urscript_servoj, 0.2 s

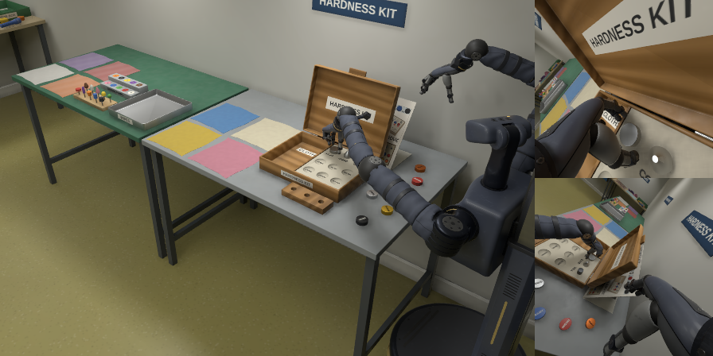R joints 5 146 37 93 -45 79 -147, 408 -229 360, 0 0 -100, 100 0 0, 96, tips 15 -12 123, 21 106 124, 4 106 125, -13 107 122, -28 104 102. L joints 102 -6 -88 32 87 -64 14, 730 -56 81, 0 0 -100, -91 42 0, 63, tips 15 -8 125, 24 -86 125, 7 -86 125, -10 -40 66, -22 -40 59. Torso joints 449. Base. Camera -400 1415 1123, 61 -58 -55, -69 -72 -1
servoj([0.0790, 2.5512, 0.6455, 1.6311, -0.7900, 1.3812, -2.5687]) # right
rq_move(0) # right
set_thumb([0.015, -0.012, 0.123]) # right
set_index([0.021, 0.106, 0.124]) # right
set_middle([0.004, 0.106, 0.125]) # right
set_ring([-0.013, 0.107, 0.122]) # right
set_little([-0.028, 0.104, 0.102]) # right
servoj([1.7819, -0.0974, -1.5422, 0.5513, 1.5269, -1.1243, 0.2440]) # left
rq_move(86) # left
set_thumb([0.015, -0.008, 0.125]) # left
set_index([0.024, -0.086, 0.125]) # left
set_middle([0.007, -0.086, 0.125]) # left
set_ring([-0.010, -0.040, 0.066]) # left
set_little([-0.022, -0.040, 0.059]) # left
set_torso([0.449])
set_base([0.000, 0.000, 0.0000])

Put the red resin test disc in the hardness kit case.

servoj([1.8153, -0.1190, -1.5155, 0.4937, 1.5389, -1.1618, 0.2043]) # left
rq_move(83) # left
set_thumb([0.015, -0.007, 0.125]) # left
set_index([0.024, -0.087, 0.125]) # left
set_middle([0.007, -0.087, 0.125]) # left
set_little([-0.021, -0.039, 0.060]) # left
